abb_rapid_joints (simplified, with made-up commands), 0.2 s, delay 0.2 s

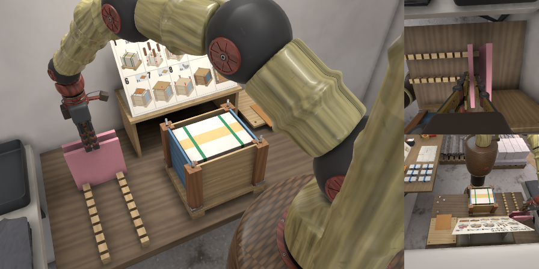R joints -9 58 23 49 0 49 -65, 790 115 193, 0 0 -100, 96 -29 0, 12. Torso joints 409. Base. Camera -40 346 917, 57 -48 -67, -67 -75 -3
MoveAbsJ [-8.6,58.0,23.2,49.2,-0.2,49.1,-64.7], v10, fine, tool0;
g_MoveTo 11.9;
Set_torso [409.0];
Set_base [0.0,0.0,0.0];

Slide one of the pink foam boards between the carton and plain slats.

MoveAbsJ [-8.6,51.8,22.6,52.4,-0.2,52.7,-64.7], v300, fine, tool0;
g_MoveTo 10.6;
Set_base [-0.1,0.1,0.0];
